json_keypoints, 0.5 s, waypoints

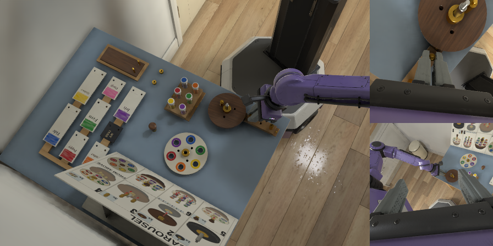R 356 -66 582, 24 75 -61, 83 -49 -27, 94. L 408 209 37, 28 -25 -93, -67 -74 0, 10. Camera 775 455 1137, -17 -31 -93, -75 66 -9
{"right": {"points": [326.9, -155.9, 656.1, 308.8, -37.9, 597.7, 403.4, -93.6, 567.1]}, "left": {"points": [374.6, 239.1, 148.3, 398.0, 197.7, 37.1, 418.4, 220.3, 37.2]}}

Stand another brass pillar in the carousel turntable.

{"right": {"points": [326.7, -155.9, 657.0, 308.6, -38.0, 598.6, 403.2, -93.7, 568.0]}, "left": {"points": [383.6, 194.7, 178.3, 414.7, 160.3, 67.1, 426.5, 177.0, 67.1]}}
